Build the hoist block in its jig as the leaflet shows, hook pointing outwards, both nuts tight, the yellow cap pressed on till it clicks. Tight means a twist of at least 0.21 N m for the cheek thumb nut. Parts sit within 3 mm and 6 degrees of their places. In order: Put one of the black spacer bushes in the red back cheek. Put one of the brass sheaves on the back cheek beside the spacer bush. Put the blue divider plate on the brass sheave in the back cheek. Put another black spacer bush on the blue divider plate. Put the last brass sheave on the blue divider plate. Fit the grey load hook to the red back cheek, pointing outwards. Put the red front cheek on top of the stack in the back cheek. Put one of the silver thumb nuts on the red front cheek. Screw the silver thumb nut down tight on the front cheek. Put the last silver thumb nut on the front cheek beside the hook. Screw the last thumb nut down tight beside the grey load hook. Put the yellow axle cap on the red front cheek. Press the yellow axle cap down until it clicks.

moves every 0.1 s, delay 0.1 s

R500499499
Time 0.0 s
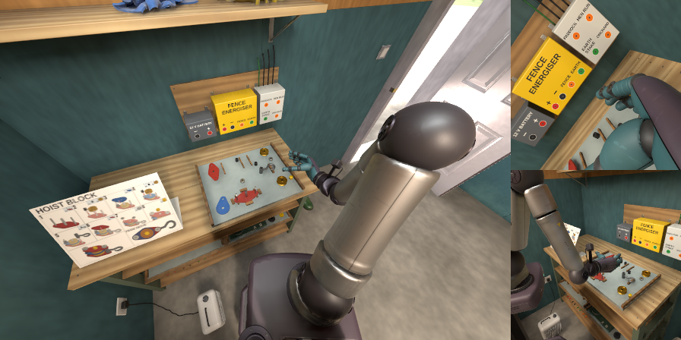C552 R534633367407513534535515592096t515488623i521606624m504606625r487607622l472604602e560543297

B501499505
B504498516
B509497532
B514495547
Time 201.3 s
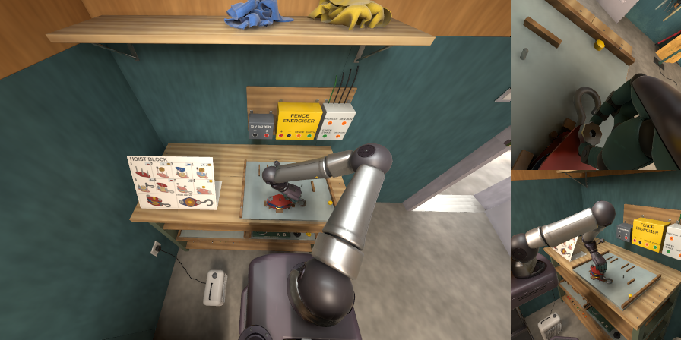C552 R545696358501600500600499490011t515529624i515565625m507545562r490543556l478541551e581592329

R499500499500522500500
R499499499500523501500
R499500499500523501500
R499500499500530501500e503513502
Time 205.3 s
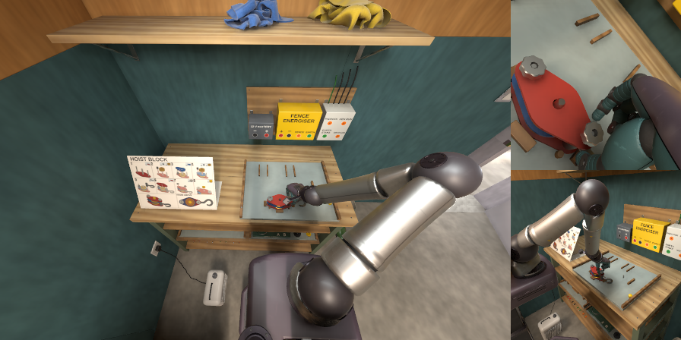C552 R545696358500600500461500592025t515519625i515574626m506543573r490541566l478539559e599574303

R503500500500430501500e512517500
R503499501500429501500
R502499502500428501500
R501499502500428500500
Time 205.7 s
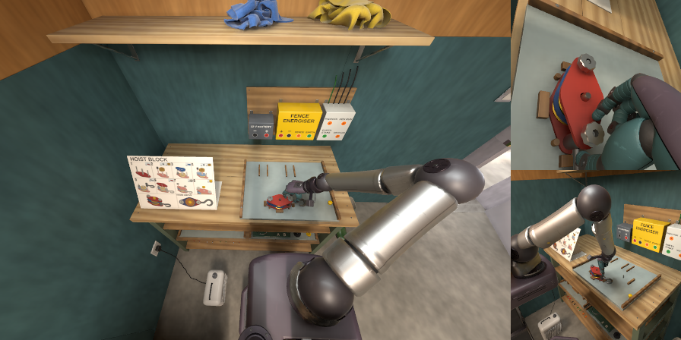C552 R545696358500600500407500537025t515519625i515574626m506543573r490541566l478539559e602577301

R500499502500428500500
R500498501499428500500
R499498501499427500500
R499499501499427500500
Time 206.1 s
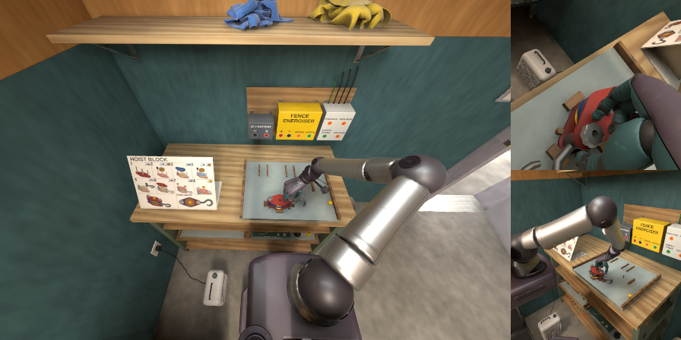C552 R545696358500600501409500458025t515519625i515574626m506543573r490541566l478539559e599585312

R498499502499427500500
R498499501500427499500
R498499501500427499500
R498499500500431499500
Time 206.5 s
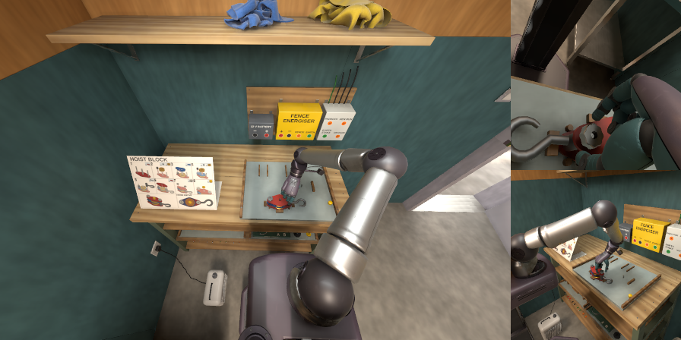C552 R545696358500600501469501405025t515519625i515574626m506543573r490541566l478539559e588590324

R499499500499450499500
hold
R499500501500489500500
hold
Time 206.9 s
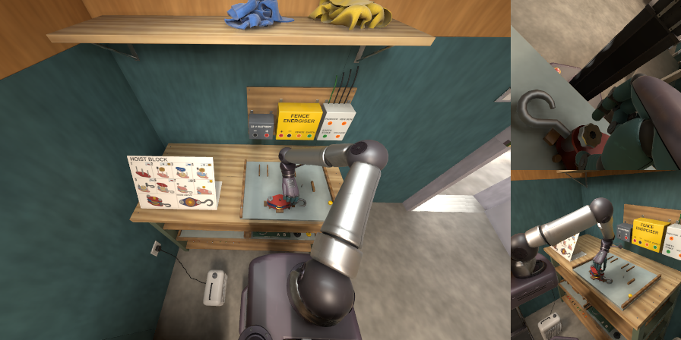C552 R545696358500600500521500402025t515519625i515574626m506543573r490541566l478539559e578590330

hold
hold
R500500499500499500500t500513500i500487500
hold
Rt500513500i500487500
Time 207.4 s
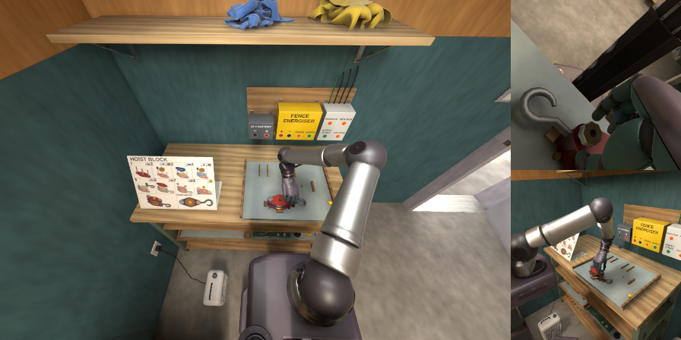C552 R545696358500600500523500403021t515521625i515572626m506543573r490541566l478539559e577590331

R500499499500501500500t501503499i501495499
R500499499500503500500t501507497i501491497m500500498r500500498l500500498
R500500499500507500500t501511496i502488495m501500497r500500497l501500497
R500499499500524500500
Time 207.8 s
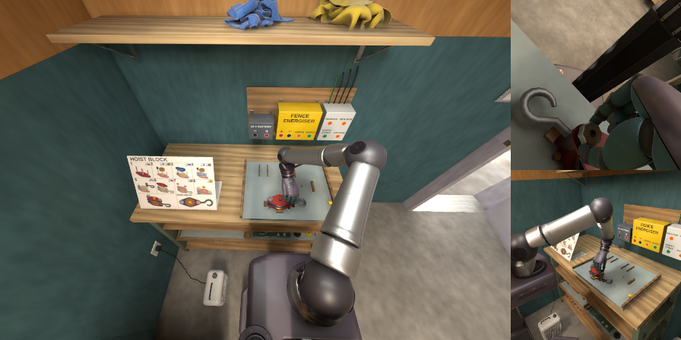C552 R545696358500600500523500403012t515528625i515565626m506543573r490541566l478539559e577590331

R500498500500543500500m500500497r500500497l501501497
R501498500500559500500m500500497r500500497
R501498500500566500500t502511497m500500497l500500498
R501498500500570500500m500500497r500500497l500500498e541497469
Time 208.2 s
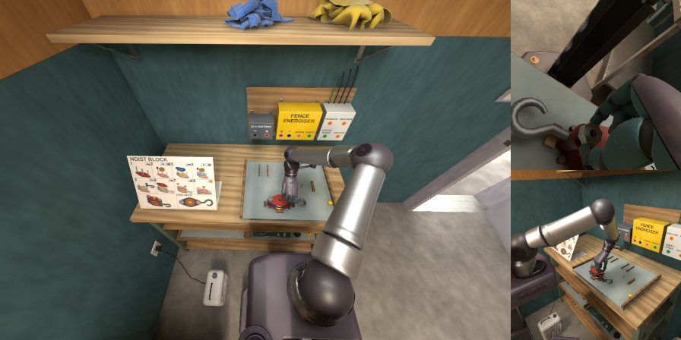C552 R545696358500600500486500401011t514528624i515565625m506543569r490541562l479540555e582590328

R501498499500571500500
R501498499501571501500m500500497r500501497l500501498
R501498499501571501500
R502499499501571501500
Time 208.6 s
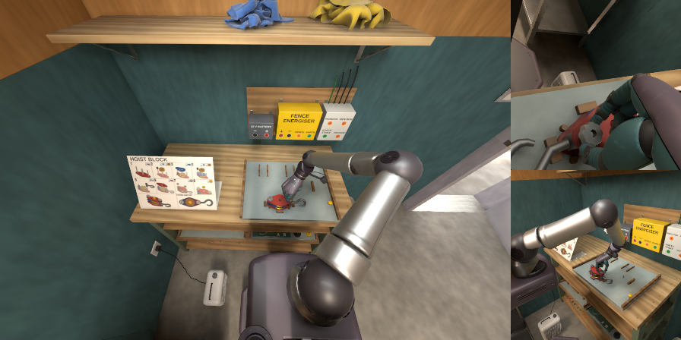C552 R545696358501600500420500440011t514529624i515565625m507543566r491541559l479540553e594588318

R502499498500570501500m500501498r499501498l500501499
R502499498500567500500
R501499498500563500500
R501499498501559500500
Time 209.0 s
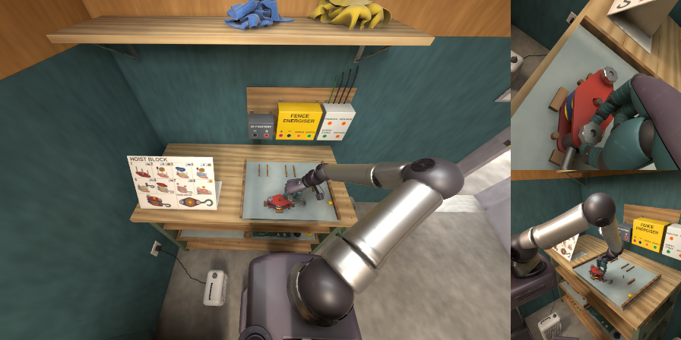C552 R545696359500600500401500513011t515529624i515565625m507544563r490542557l478541552e602581305

R501499498501557500500
R501499497501555500500
R501499497500553500500
R501499497500552499500e490493508
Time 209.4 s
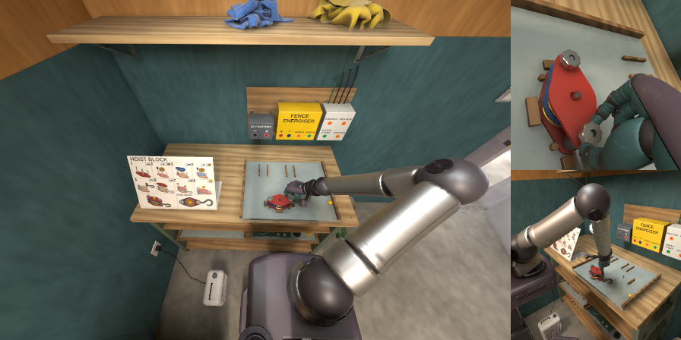C552 R545696359499600500429500571011t515529624i515565625m507544563r490542556l478542551e602575300

R501499497500552499500
R500499497500553499500
R500499497500553499500
R500499497500554499500e479511533
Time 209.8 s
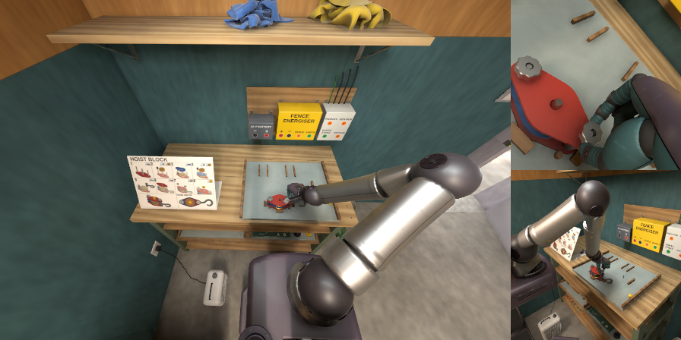C552 R545696359499600500481500598011t515529624i515565625m507544563r490542556l478542551e599574303

R499498497500556499500
R499498498500558499500e474518538
R499499498500559499500
R499499498499561499500e474524536
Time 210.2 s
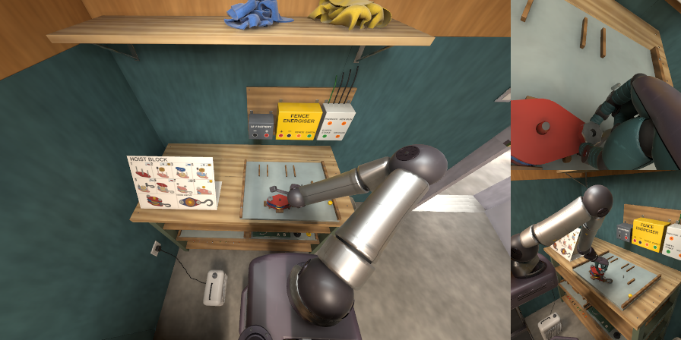C552 R545696358499600500542500591011t515529624i515565625m507544563r490542556l478542551e592578314

R498498498499562499500
R499498498499565499500
R499498499499567499500e482528525
R499498499499569499500
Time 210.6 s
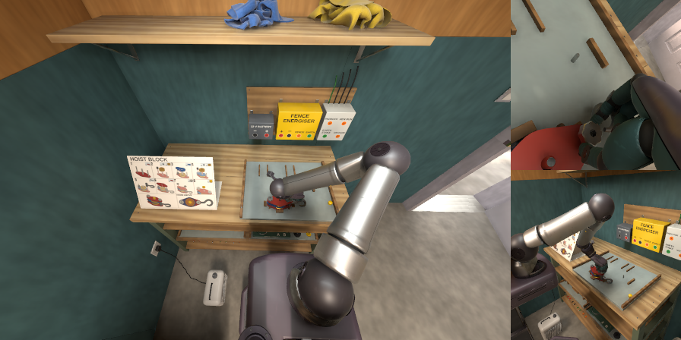C552 R545696358499600501590500543011t515529624i515565625m507544563r490542556l478542551e584586325

R499499499499570500500
R500499499500571500500e499528510
R500498499500571500500
R500499499500571500500
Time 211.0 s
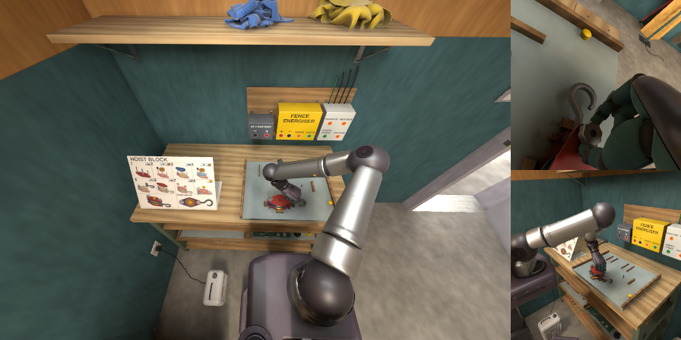C552 R545697358500600500594500467011t515529624i515565625m507544563r490542556l478542551e581595330

R500499499499567500500
R500499499499549500500
hold
hold
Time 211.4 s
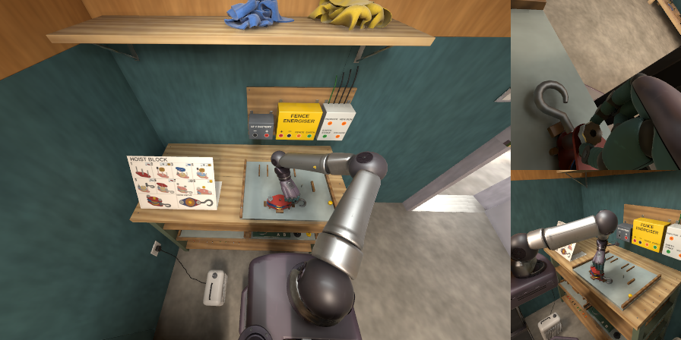C552 R545697358500600500548500412011t515529624i515565625m507544563r490542556l478542551e584601330

hold
hold
hold
R501499499500499500500t501505499i501494499
R501499499500498500500t500499500i500499500
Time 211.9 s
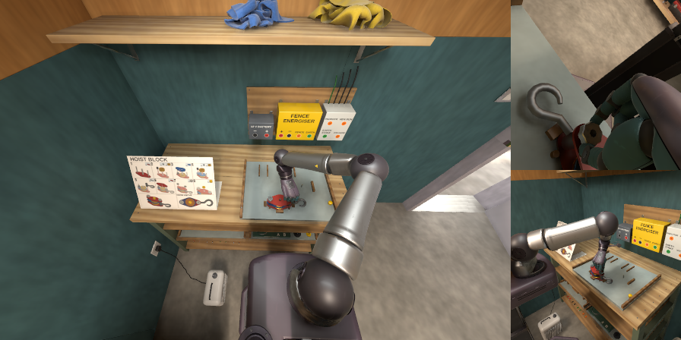C552 R545697358500600500539500408011t515529624i515565625m507544563r490542556l478542551e585602330

R501499499500497500500t500498500i500502500
R500499499501493500500t500496500i500504500
R500499499501478500500t500493500i500508500m500499503r500499502l500499502e495497502
R499499499501460500500m500500506r500497503l500498504
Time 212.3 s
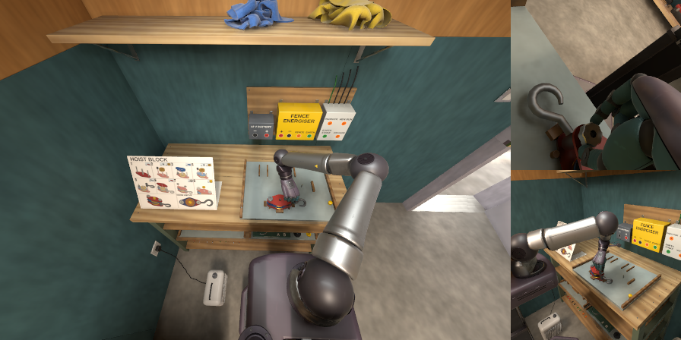C552 R545697358500600500542500409015t515526624i515567625m507544563r490542556l478542551e585602330

R499499499500444500500m500499507r500499506l500499503
R499499499500436500500m500500506l501498503
R500498498500432500500m500500505r500499503l501498503e494478497
R500498498500431499500r500500502l501499503
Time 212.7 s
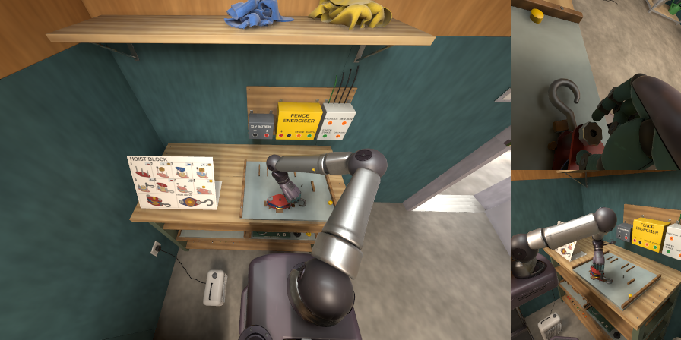C552 R545696358500600501582501443024t514520624i515574625m507543570r490540562l478540555e582597330

R500499498500430499500r500500502
R500499498500430499500m499500501r500500502e509474484
R500499497500430500500r500500502l500500502
R500499497500431500500m500500501
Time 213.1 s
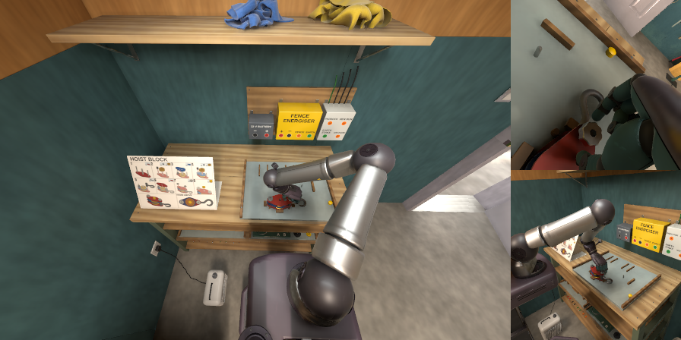C552 R545696358500600500599500517024t514520624i515574625m506544573r490540564l479539558e582589328

R501499497500431500500e526473466
R501499498500431500500
R501499498501431500500e532478456
R502499498501432500500
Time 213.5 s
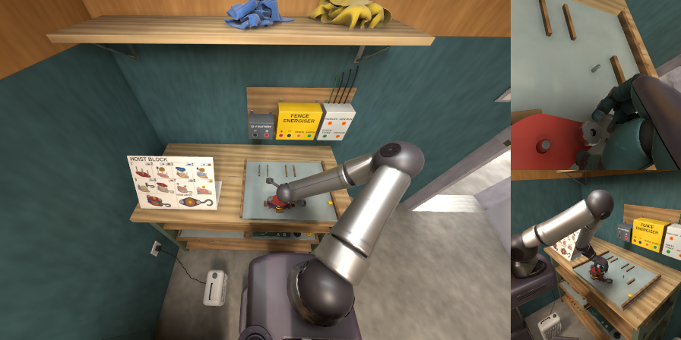C552 R545696358500600500558500581024t515520624i515574625m506544574r490540566l478539560e589580318

R502500498501433500500e528484457
R503500498500434500500
R503500499500435500500
R503499500500435501500
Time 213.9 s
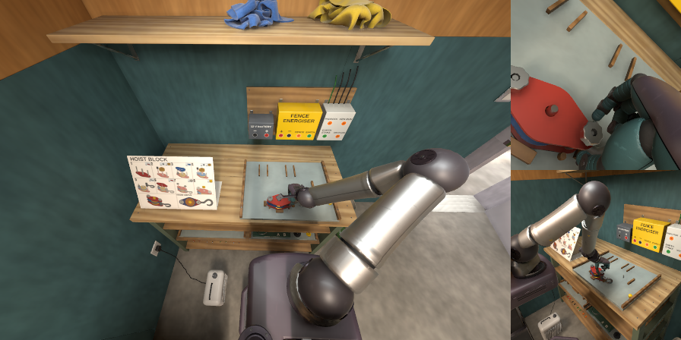C552 R545696358500600500487500599024t515520624i515574625m506544574r490540566l478539560e597574305

R503499500500434501500
R503499500500433501500e513517498
R502499501500432500500
R501499501500431500500
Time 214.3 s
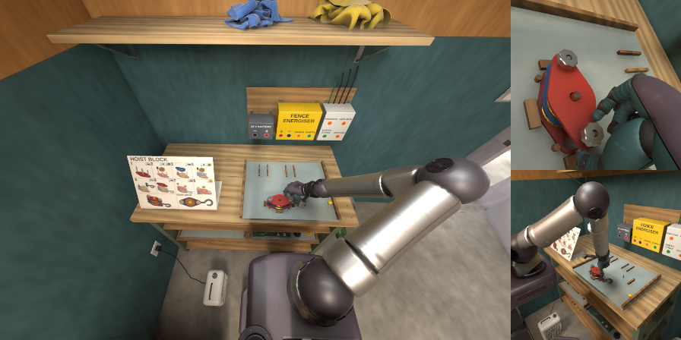C552 R545696358500600500423500564024t515520624i515574625m506544574r490540566l478539560e602576300

R500499502500431500500
R500499501500431500500
R500498501499431500500
R499498501499430500500
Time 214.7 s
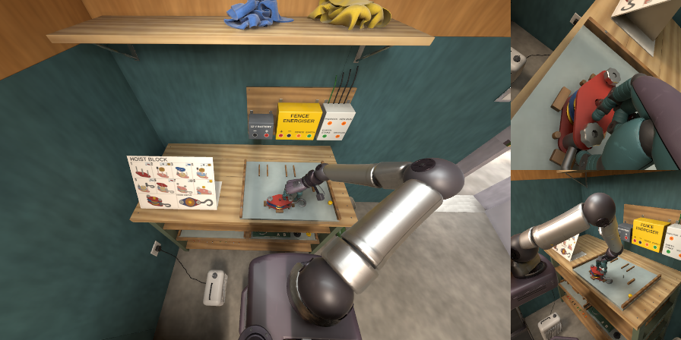C552 R545696358501600501400501492024t515520624i515574625m506544574r490540566l478539560e601583308

R499498502499430500500
R499499501499431500500
R499499501499431500500
R498500500499434500500
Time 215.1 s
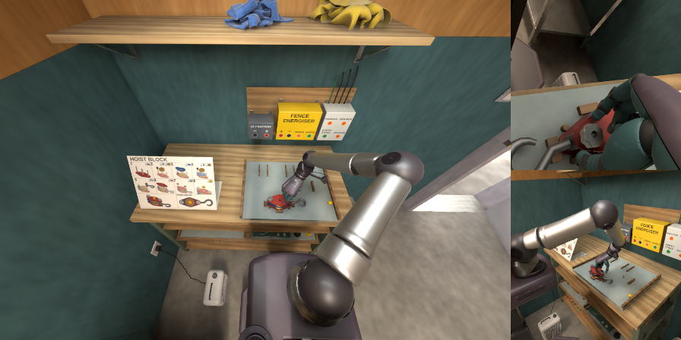C552 R545696358500600501436501424024t515520624i515574625m506544574r490540566l478539560e592590320

R498500500500452500500
R498500500500473499500
hold
hold
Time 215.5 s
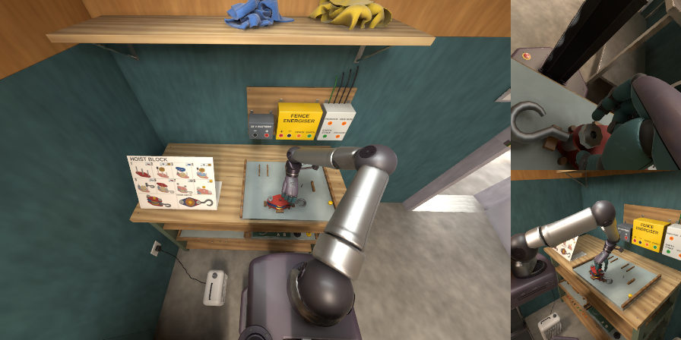C552 R545696358500600500489500401024t515520624i515574625m506544574r490540566l478539560e583591328

R500499500500500500500
hold
R500499500500500500500t500512500i500488500
R500499499500499500500
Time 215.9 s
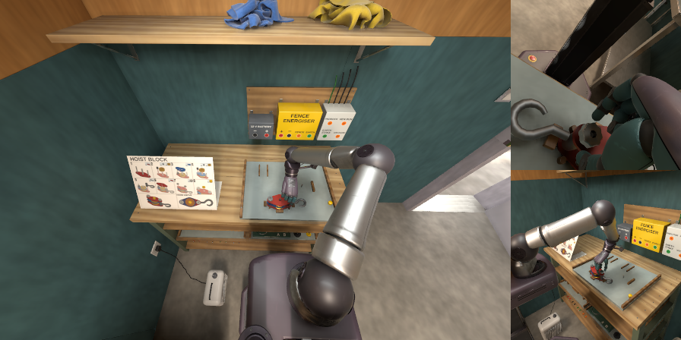C552 R545696358500600500492500400024t515520624i515574625m506544574r490540566l478539560e582591328

Rt500512500i500488500
R500500499500500500500t501500500i500498500
R500500499500502500500t501504498i501494498m500500499l501501499
R500500499500503500500t501509497i502490496m500500497r500500497l501501498
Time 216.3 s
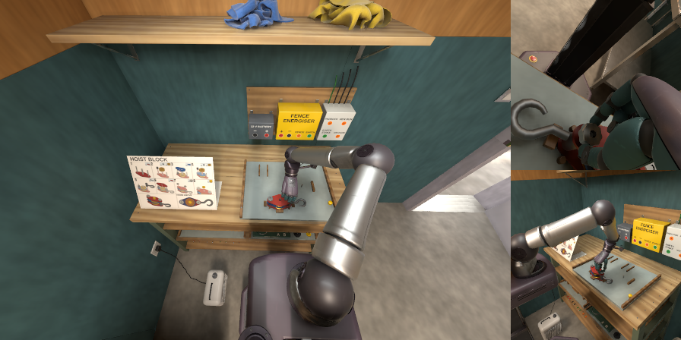C552 R545696358500600500492500400013t515527625i515565626m507544574r490540566l478539560e582591329

R500500499500514500500t501512497i502488496l501500497
R500499500500533500500m500500497r500500497l501500497
R501499500501552500500m500500497r500500497
R501499500501564500500m500500497r500500497l501500498
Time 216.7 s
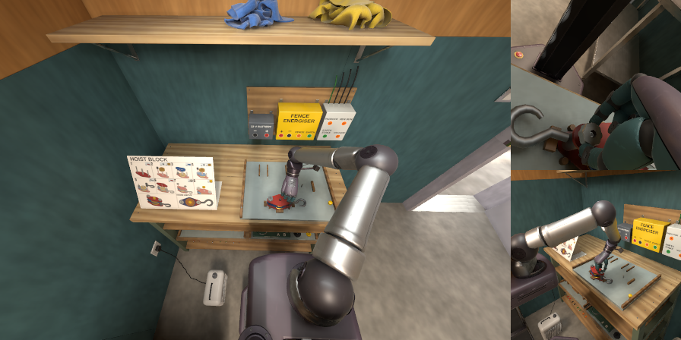C552 R545696358500600500472500404011t514528624i515564625m507544571r490540563l479539556e584591327

R501499500500569501500m500500497r500500497l500500498
R501499500500571501500
R501499500500572501500i501488497m500500497r500501497l500500498
R502499499500572500500
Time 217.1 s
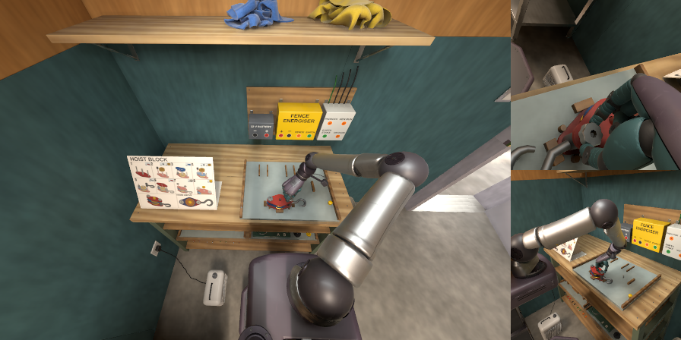C552 R545696359500600500414500449011t514528624i515564625m507544568r490540560l479539554e595588318

R502499499500570501500m500500497l500501498
R502499499501567500500
R502499499501564500500m500501498r500501499
R502500498501560500500
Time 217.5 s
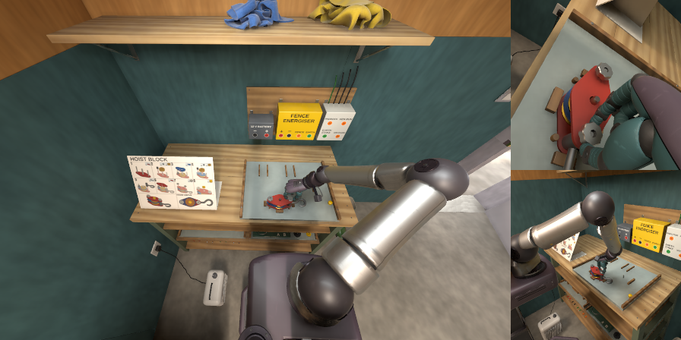C552 R545696359500600500403500524011t514529624i515565626m507544564r490541557l478540552e602581305

R501500498501557500500t502510497m500501498l500501499
R501500498501554500500r499501499
R501499498500553500500
R501499497500552500500
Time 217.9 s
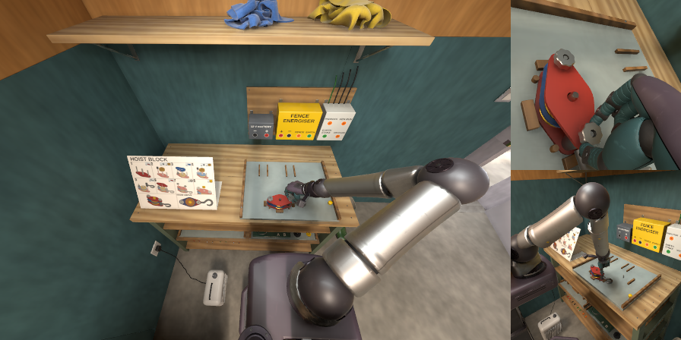C552 R545696359499600500436500577012t515528624i515565626m507545562r490542556l478541551e602575300

R501499497500552499500e487498516
R501499497500552499500
R501500497500553499500
R501500497500554499500
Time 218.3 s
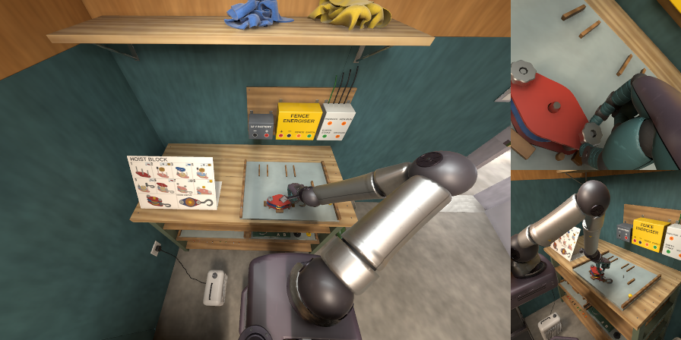C552 R545696359499600500490500599012t515529624i515565626m507545562r490542556l478541551e598574304

R500499497500556499500e475515537
R499499497500557499500
R499499497499559499500e473522537
R499499498499560499500
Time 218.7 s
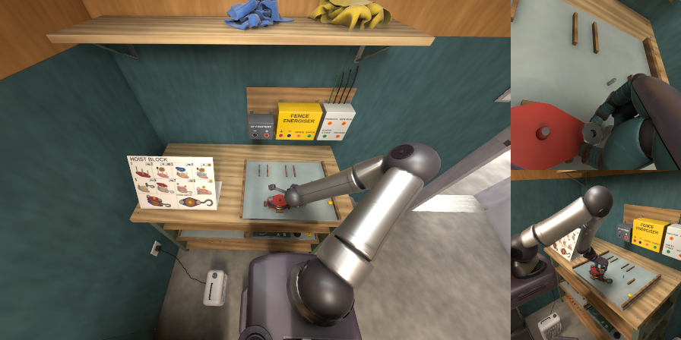C552 R545697358499600501550500586011t515529624i515565626m507545562r490542556l478541551e592578315

R499499498499563499500
R499499498499565499500e478528529
R499499498499567500500
R499499498499569500500
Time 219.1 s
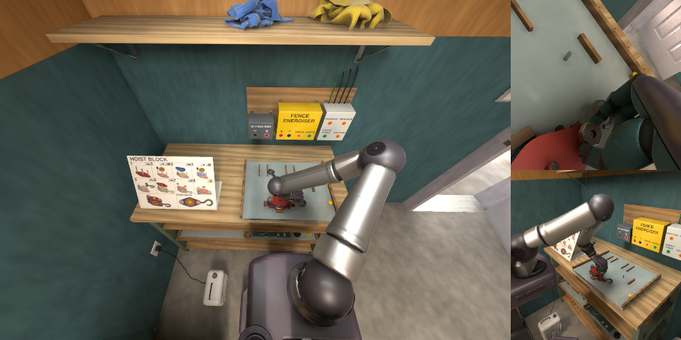C552 R545696358500600501594500533012t515528624i515564626m507545562r490542556l478541551e583585325

R499499498499570500500e493529515
R499499499499571500500
R499499499499571500500
R500499499500571500500
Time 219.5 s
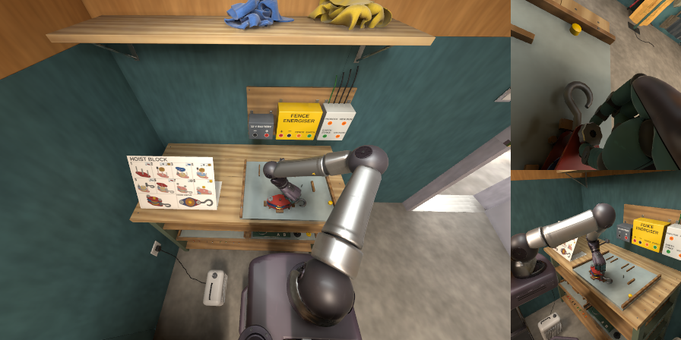C552 R545696358500600501590500457012t515528624i515564626m507545562r490542556l478541551e581594330

R500499499500571500500e518523495
R500500499500571501500
R500499499500559501500
R500499499499538501500
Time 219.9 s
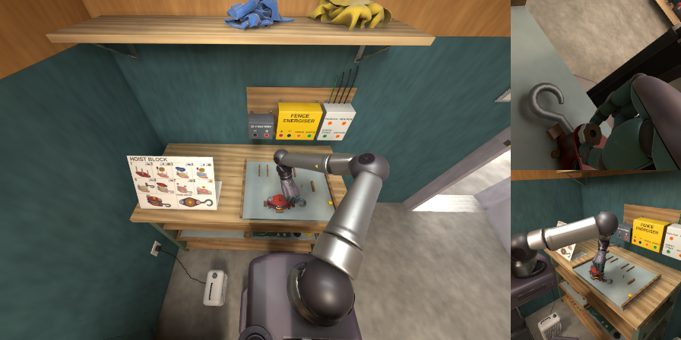C552 R545697358500600501532500405012t515528624i515564626m507545562r490542556l478541551e585602329

hold
R500499500500506500500
hold
R500499499
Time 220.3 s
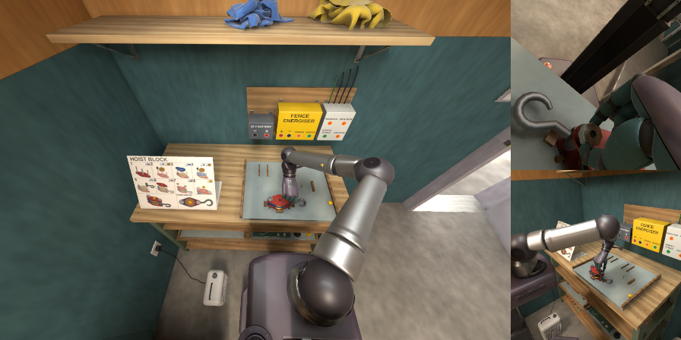C552 R545697358500600500509500400012t514528624i515564626m507545562r490542556l478541551e589604327

hold
Rt501508498i501491497r500501500
R500499499500499500500t500503499i500497499
R500499499500498500500t500499500i500501500r500499500
R500499499500496500500t500497500i500503500r500499500
R500499499500493500500t500495500i500505500
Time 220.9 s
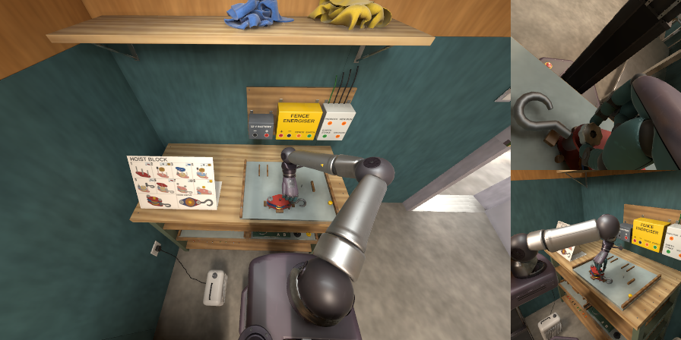C552 R545697358500600500510500400013t514527624i515565625m507545562r490542556l478541551e589604327

R500499499500477500500t501491500i500510500m500499505r500500503l500500503
R500499499500458500500t501495500i500507500m500498507r500499504l500499503
R499499499500441500500m500498508r500499507l501498506
R499499499500432500500m499500506l501499503
